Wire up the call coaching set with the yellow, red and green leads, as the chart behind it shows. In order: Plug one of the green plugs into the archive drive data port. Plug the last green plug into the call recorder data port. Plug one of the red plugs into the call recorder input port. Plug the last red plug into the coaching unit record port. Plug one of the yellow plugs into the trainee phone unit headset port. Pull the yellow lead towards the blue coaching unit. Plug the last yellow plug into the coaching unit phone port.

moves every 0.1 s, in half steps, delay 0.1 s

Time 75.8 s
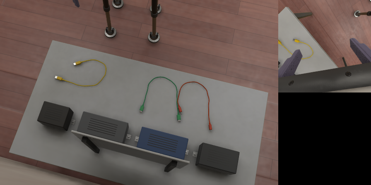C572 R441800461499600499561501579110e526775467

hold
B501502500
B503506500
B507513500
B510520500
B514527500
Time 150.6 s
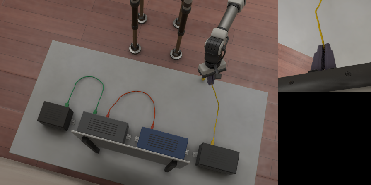C572 R583837369514593465407500463004e611789475

R435492475495464497500e478500431
R433494477493464495500e473498428
R435496475493464495500e470502425
R440498478495464494500e467506425
R449500482495468494500e465504432
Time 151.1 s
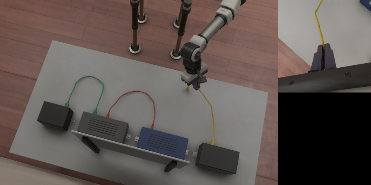C572 R566835363527590466423500436004e605788457

R457500485495472494500e466496444
R469500490496480496500
R478500493497486497500
hold
hold
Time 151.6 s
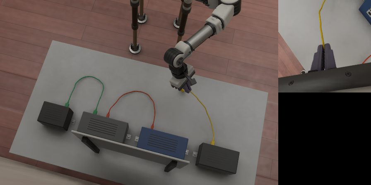C572 R557835360537587469436500423004e598788444

hold
hold
hold
hold
hold
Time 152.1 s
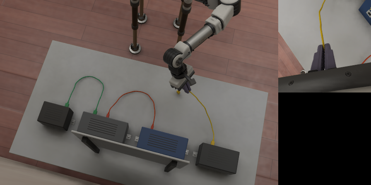C572 R557835360537587469436500423004e598788444

hold
hold
hold
hold
hold
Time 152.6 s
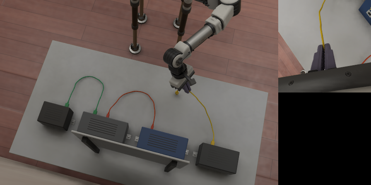C572 R557835360537587469436500423004e598788444

hold
hold
hold
hold
hold
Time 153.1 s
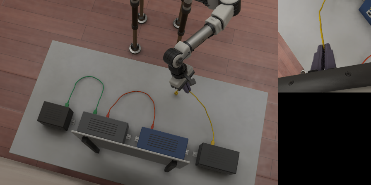C572 R557835360537587469436500423004e598788444

hold
R507506502500498500500
R517514501
R534526502499496499500
R545532502497494497500
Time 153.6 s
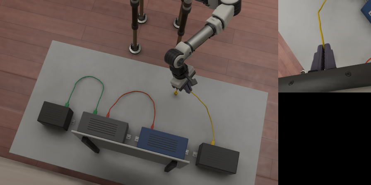C572 R560837360538587469437500422004e598788445

R555536504497494497500
R559534503497494497500
R562536503497496497500
R559538503497496497500
R554546503497496497500
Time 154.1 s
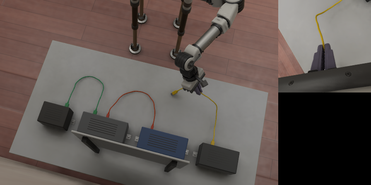C572 R574846361542586469441500419004e604792451

R545554502497494497500
R534560502497496497500
R528562502497496497500
R523564501
R517562501499498499500
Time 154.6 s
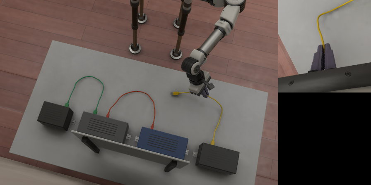C572 R584860362545584469444499417004e608799454

R511556501499498499500
R508546500
R506532500
R503520500
hold
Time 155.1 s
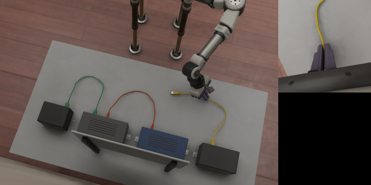C572 R587872362546583469445500417004e609806454

R500504500
hold
hold
R500500500500500500522
hold
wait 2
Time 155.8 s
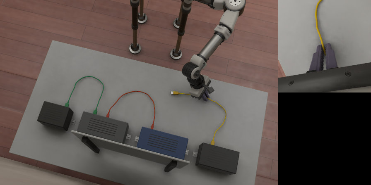C572 R587872362546583469445499417014e609806454

hold
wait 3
R500494500
R500488500500500500514
R500482500
R500480500
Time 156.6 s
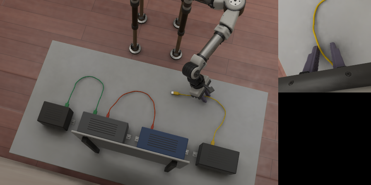C572 R587871362546583469445499417026e609806454

R500480500
R497480500
R494482500499506499500
R493482498499516499500
R493484498499528499500
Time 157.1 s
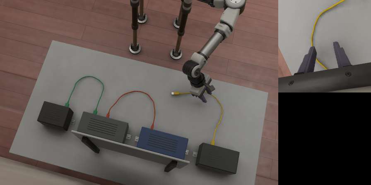C572 R586866362546583468444499417040e609803455

R492482497500536500500
R490484495500540500500
R488484495500542500500
R486486496497542500500
R485486498497542500500
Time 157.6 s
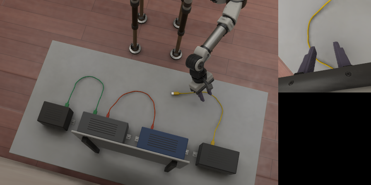C572 R584862361535583456422500438040e612802462

R485486498497540500500
R482488498500540500500
R482490500500542500500
R480490499499542501500
R480490499499542501500
